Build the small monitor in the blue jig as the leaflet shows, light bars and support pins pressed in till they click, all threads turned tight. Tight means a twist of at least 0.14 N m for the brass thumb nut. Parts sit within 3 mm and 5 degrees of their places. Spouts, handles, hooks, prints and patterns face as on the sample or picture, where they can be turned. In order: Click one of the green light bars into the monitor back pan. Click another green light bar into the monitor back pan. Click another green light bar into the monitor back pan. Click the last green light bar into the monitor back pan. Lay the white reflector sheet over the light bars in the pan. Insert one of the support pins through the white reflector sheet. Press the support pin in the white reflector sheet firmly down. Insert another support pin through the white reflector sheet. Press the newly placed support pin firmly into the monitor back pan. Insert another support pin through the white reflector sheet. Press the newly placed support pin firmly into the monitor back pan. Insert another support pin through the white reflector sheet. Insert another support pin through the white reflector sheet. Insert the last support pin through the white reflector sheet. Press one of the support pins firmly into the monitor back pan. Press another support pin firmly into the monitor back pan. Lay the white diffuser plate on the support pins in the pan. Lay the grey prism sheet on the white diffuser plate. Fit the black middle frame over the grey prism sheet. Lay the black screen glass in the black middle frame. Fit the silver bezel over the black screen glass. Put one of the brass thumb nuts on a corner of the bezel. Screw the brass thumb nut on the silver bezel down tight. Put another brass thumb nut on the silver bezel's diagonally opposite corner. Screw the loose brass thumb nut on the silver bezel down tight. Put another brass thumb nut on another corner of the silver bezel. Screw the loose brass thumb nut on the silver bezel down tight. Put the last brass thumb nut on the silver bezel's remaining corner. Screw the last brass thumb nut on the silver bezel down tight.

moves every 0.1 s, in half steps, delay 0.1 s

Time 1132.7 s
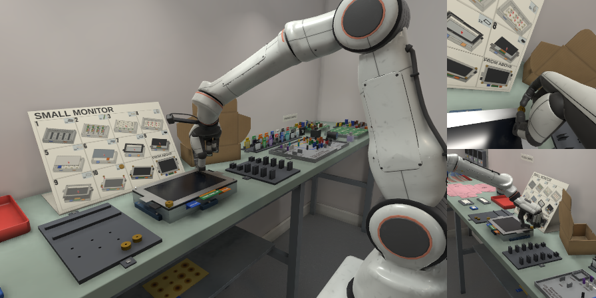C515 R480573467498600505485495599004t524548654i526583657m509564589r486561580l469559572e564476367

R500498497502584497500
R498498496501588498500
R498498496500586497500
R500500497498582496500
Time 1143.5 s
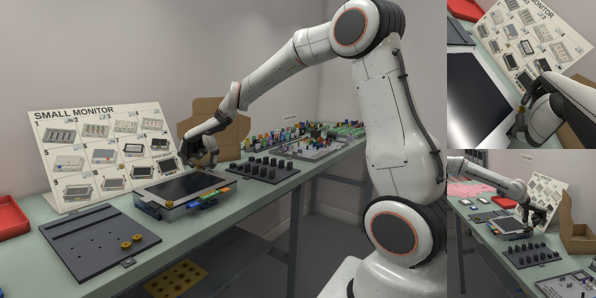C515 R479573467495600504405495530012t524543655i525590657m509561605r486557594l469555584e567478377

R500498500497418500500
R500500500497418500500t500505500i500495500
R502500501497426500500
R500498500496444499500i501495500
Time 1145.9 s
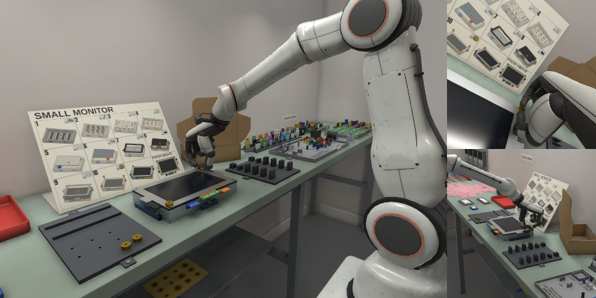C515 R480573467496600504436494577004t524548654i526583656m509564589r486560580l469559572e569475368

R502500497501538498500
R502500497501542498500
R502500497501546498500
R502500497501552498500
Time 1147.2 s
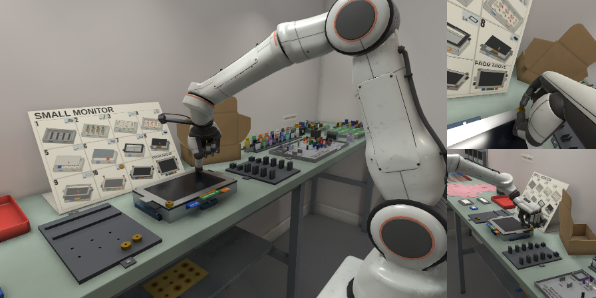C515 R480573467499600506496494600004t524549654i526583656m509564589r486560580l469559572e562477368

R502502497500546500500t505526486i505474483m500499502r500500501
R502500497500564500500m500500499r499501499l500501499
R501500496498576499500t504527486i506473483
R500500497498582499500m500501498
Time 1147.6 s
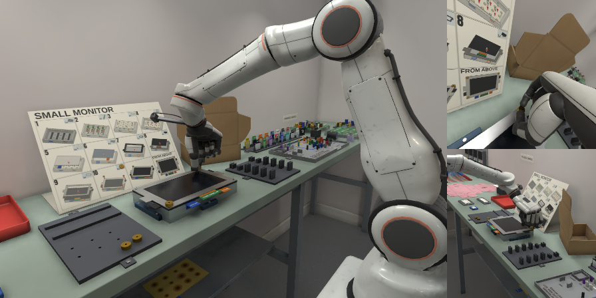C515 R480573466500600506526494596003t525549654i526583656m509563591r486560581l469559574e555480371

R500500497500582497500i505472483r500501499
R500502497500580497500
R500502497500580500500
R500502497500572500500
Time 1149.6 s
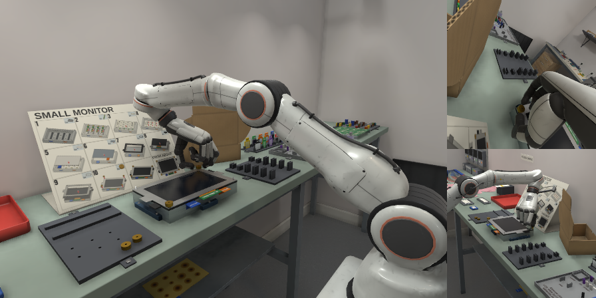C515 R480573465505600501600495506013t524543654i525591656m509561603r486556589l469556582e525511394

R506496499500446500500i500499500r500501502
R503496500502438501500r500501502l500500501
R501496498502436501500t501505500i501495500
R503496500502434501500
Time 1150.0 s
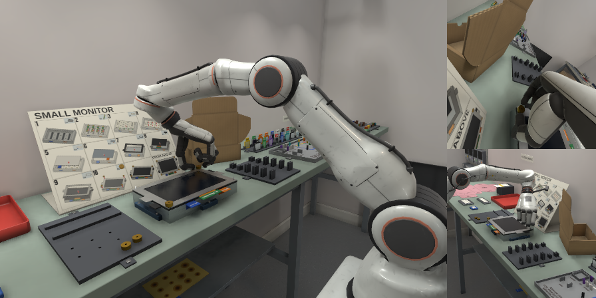C515 R480573466505600502590494543012t524543654i525591657m509561605r486557593l470556584e532498386

R503496500502452501500i500495500
R501496498500478503500t500502500i500495500
R501498498t500502500i500499499
Rt500502500
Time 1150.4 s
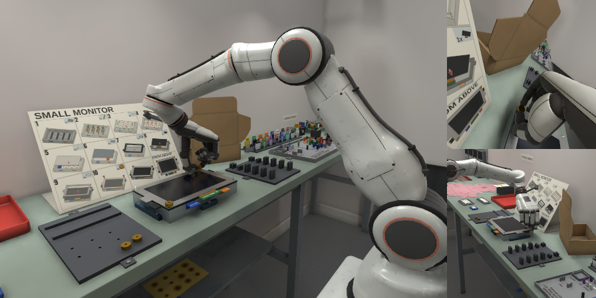C515 R480573466504600504570494571005t525547654i525586657m509561605r486557593l469556585e541489379

Rt500504498i501493497l501500499
Rt501514493i503482492m500500496r500501496l501500496
Rt503523487i505473485r500500496
R500498500500514500500t504525486i506473483m500500495r500500496l501501496
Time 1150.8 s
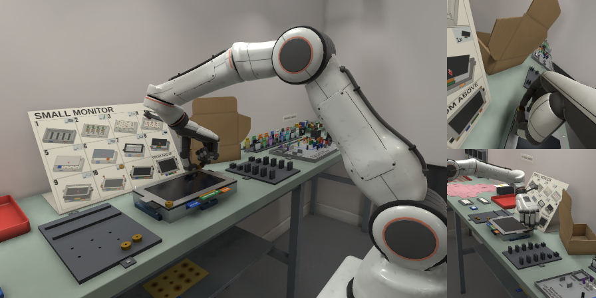C515 R480573466503600504571495571002t524549654i525584656m509561603r486557591l470556583e541489379

R498498499500538500500t504526486i506473484m500500495r500500496l501501496
R498498499501554498500r500500496
R500498497501562498500m500500496r500501496l500501497
R500500497500564500500t507527485m500500496r500501496l500501497
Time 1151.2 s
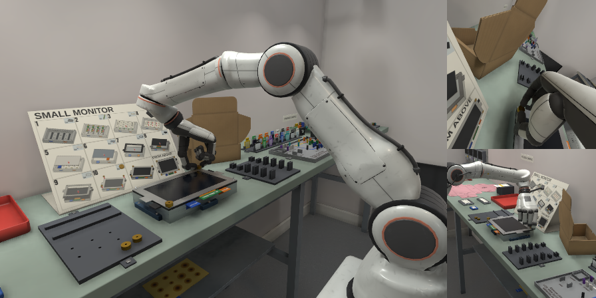C515 R480573466504600503588494547002t522549655i526583656m509561597r486557586l470557578e535495384

R500500500498558499500
R500502497498546499500m500500496r500501496l500501497
R500502497499526502500
Rt510527483m500501497r499501497l500501497
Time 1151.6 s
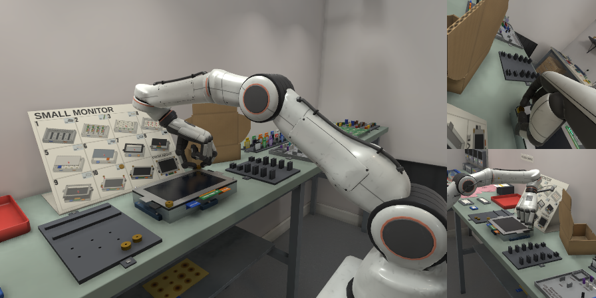C515 R480573466506600502599494511001t519550655i526583656m509562592r486558582l469558574e526509393

hold
Rt511527483m500502498r499502499
Rt508520489i504481490m500501499
Rt502506498i501494498m500500501r500500501
Rt499499500i499500500m500499501l500500501
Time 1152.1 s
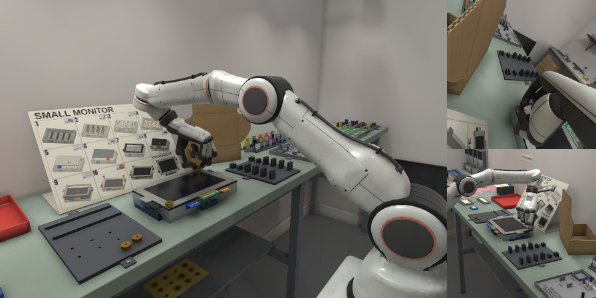C515 R480573466505600501599495510002t520550655i526583656m509563590r486560580l469559572e526510394

R502502501500502500500t498498500i498502500m500499501
Rt499497500i499502500
R501500498t500497500i499503500
Rt501494500i498506500m500499503r500499502l501499502
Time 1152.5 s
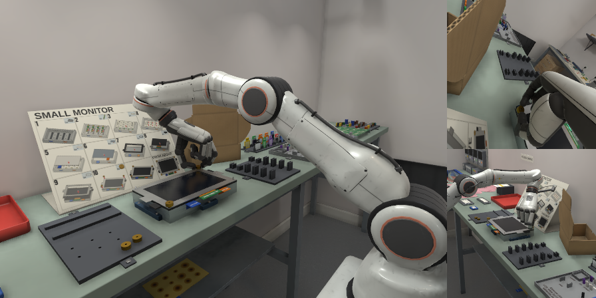C515 R480573466505600501599495509004t519548655i526584656m509562591r486559581l468559573e526510394

Rt503494500i498508500m500499508r500498506l501497504
Rt504496500i499506500m500500509r500499505l502496505
Ri500502500m499500509l502497505
Rt502500500m499500507r500501505l501499506
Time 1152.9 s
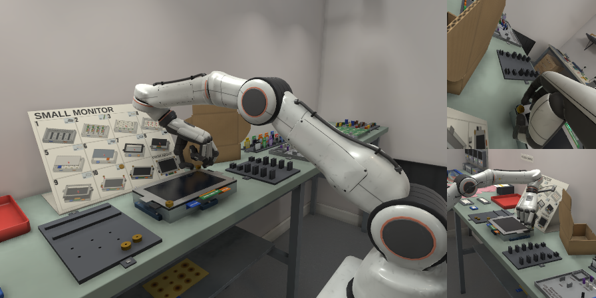C515 R479573466505600501599495509014t522542655i524592657m509561598r486557586l469556577e526510394

Rr500501505l500501505
Rt501500500r500501505l500501504
R503492500m500501501r500500503
R502486494500498500500m500501501r500499502l500500501
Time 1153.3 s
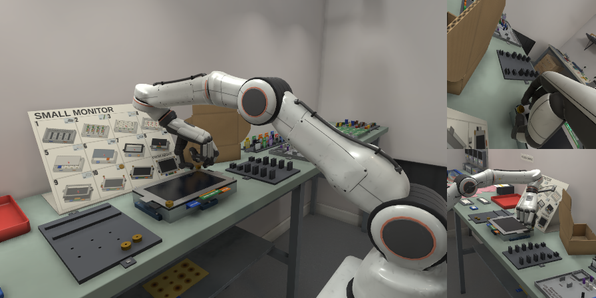C515 R479573466505600501599495509014t524541655i525592657m509561604r486559591l470556583e526510394

R498480479500488500500
R492476460500474500500r500499501
R486476435500458500500
R483482418500448500500
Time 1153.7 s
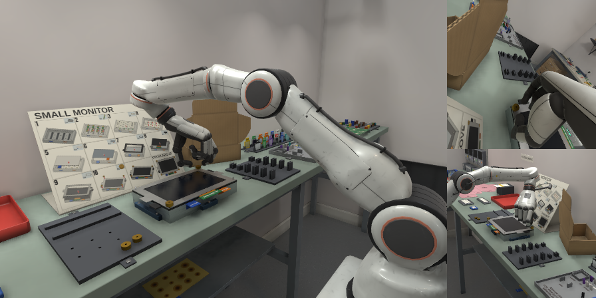C515 R478570461505600501598495519015t524541655i525592657m509562605r486558593l469556584e528504389

R481486411500444500500
R481488414499446502500
R482490413499446502500
R482492413499444502500
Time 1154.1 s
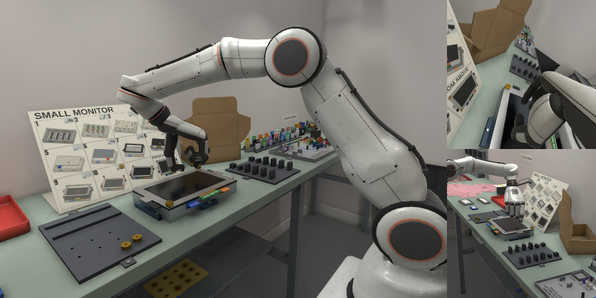C515 R474567443504600503582495557015t524541655i525592657m509562605r486557594l469556584e538489373

R481494411499444502500
R482496413499444502500
R483498415499444502500
R483498415499446502500
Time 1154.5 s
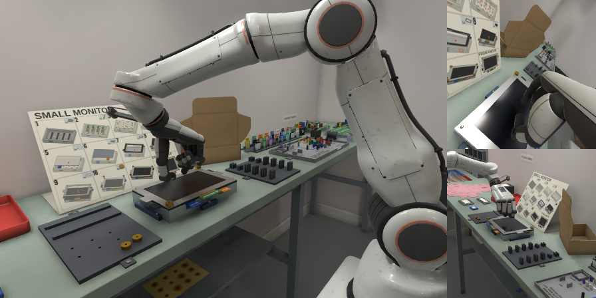C515 R469566424502600505551495586015t524541655i525592657m509562605r486557594l469556584e551480360

R483500415499446502500
R483504415499444502500
R481506414497444500500
R481508414497444500500
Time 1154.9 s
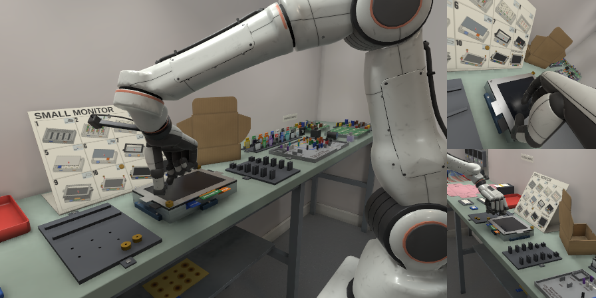C515 R464567405501600506510494599015t524541655i525592657m509562605r486557594l469556584e563475353

R483510415496444502500
R483512418496444502500
R482516420499446502500
R483518425499450502500
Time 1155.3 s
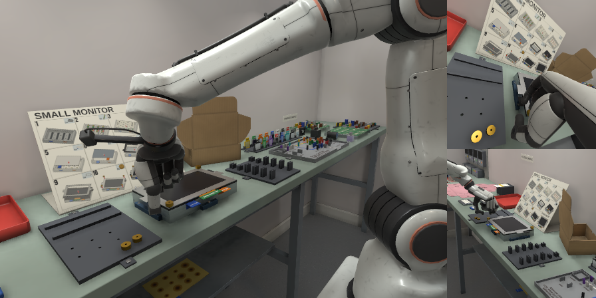C515 R459570386499600505468495594015t524541655i525592657m509562605r486557594l469556584e573473351

R489514445496462502500
R492508467496474502500
R497502488
R500498500
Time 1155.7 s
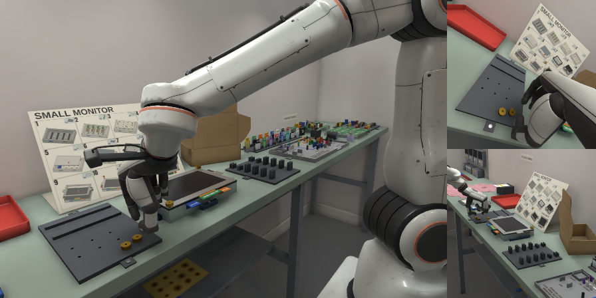C515 R456573373498600504441495580015t524541655i525592657m509562605r486557594l469556584e578473350

hold
hold
R502498501
hold
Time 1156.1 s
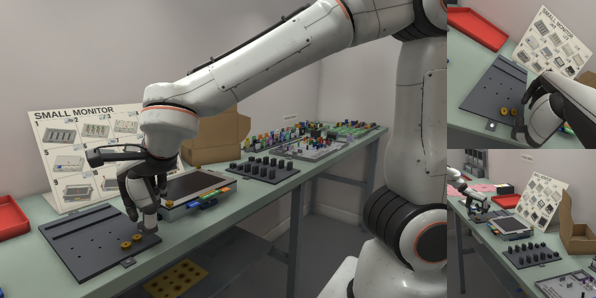C515 R456573372497600503440495580015t524541655i525592657m509562605r486557594l469556584e578473350

hold
R502500504
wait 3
R498520496500498500500
R495540494
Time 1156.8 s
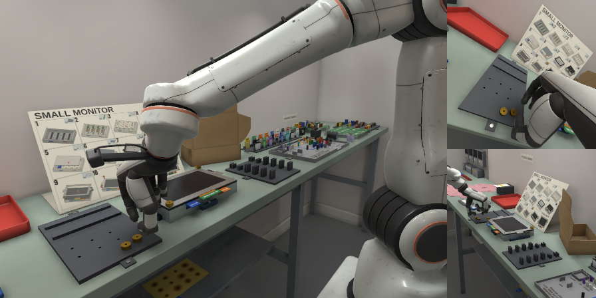C515 R456573373497600503440496580015t524541655i525592657m509562605r486557594l469556584e578473350

R495542496
R498528499500500500500t500502500i500497500
R502514501t500505500i500495500
R502506501i500495500
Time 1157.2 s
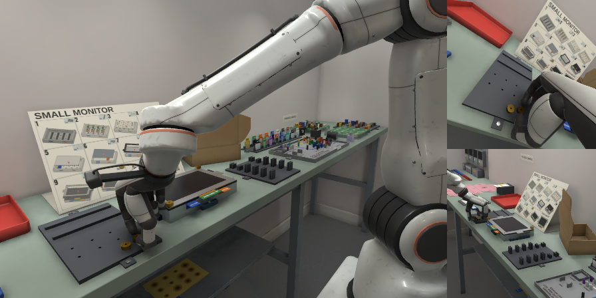C515 R455581372497600503440496580014t524542655i525592657m509562605r486557594l469556584e573473350

R502502501i500495500
Rt500502500i501495500
Ri500495500
Rt500502500i500495500
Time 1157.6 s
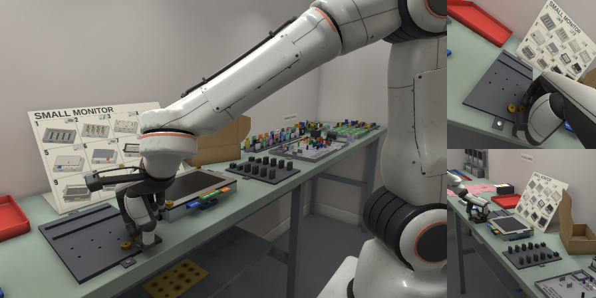C515 R455582372497600503440496580007t524546655i525586657m509562605r486557594l469556584e573473350

Rt500499500i500499500
R503500500t501502499i501498499m500500497r500500497l501500498
R504494501t501502498m500500495r500500496l501501496
R505484504500496500500t501504499i501496499r500500496
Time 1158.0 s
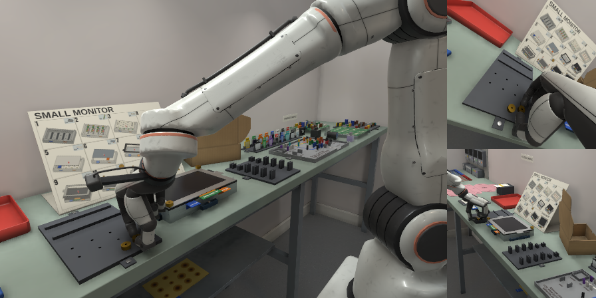C515 R455582372497600503440496580006t524546655i526585657m509562605r486557593l470556584e573473350

R509470512500490500500i500496499m500500495r500500496l501501496
R523456527500480500500m500500496r500500496l501501497
R534448542500470500500t500504499m500500496r500500496l500501497
R541456550500466500500m500500496r500501496l500501497
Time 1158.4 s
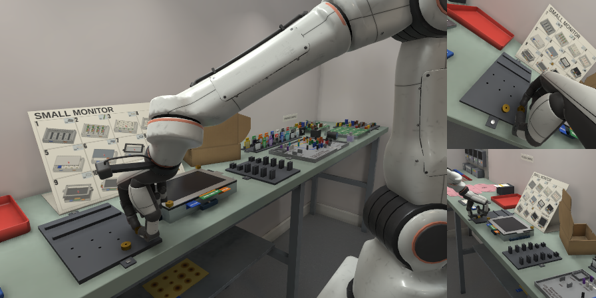C515 R457576374497600503433496574004t525547654i526583657m509562598r486557588l470557579e580473350

R542468551498466499500m500500496r500501496l500501497
R541474550498470499500
R537478547500474500500i501496498m500501497r499502498l500501498
R535486543500476500500
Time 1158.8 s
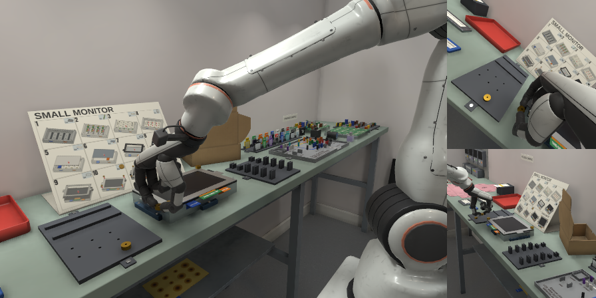C515 R465569384497600502418497558004t524548655i525584657m509562594r486558583l470558575e593473348

R532488541500476500500
R532488541500476500500
R534490542500476500500
R534492542500476500500
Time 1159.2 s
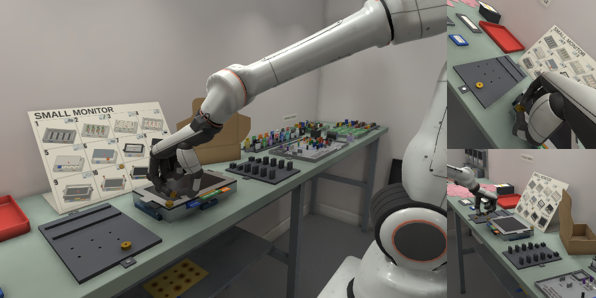C515 R473566394497600502408496540005t524547655i526583656m509563591r486559582l469559574e597474344

R534494542500476500500
R535494543500474500500
R539494548501472498500
R541494552501470498500
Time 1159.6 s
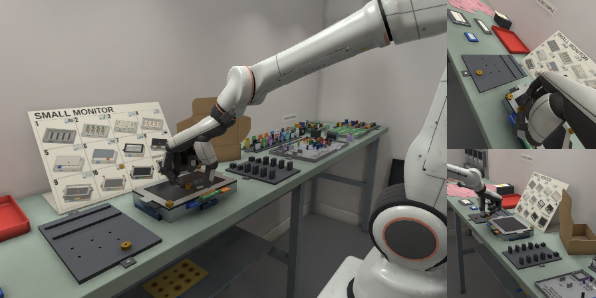C515 R480565404496600501402496522005t524547655i526583656m509563591r486559582l469559574e596474341

R545496558500466500500
R550500564500462500500
R554504569500460497500
R559506575500458497500
